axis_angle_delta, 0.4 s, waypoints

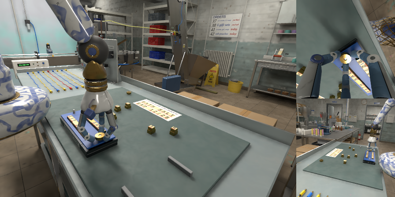R 318 -289 60, -1 -1 -100, -43 90 0, 30, tips 0 -23 147, 21 12 146, -20 12 147. Base. Camera 153 -697 346, 61 71 -35, 76 -64 4

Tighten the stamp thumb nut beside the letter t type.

position: 0.0 0.0 -0.1; rotation: 0.01 0.00 1.00 21.1; gripper: 1.0; thumb: 0.0 0.8 -0.2; index: -0.8 -0.6 -0.2; middle: 0.9 -0.5 -0.3
base: 0.0 0.0 0.0
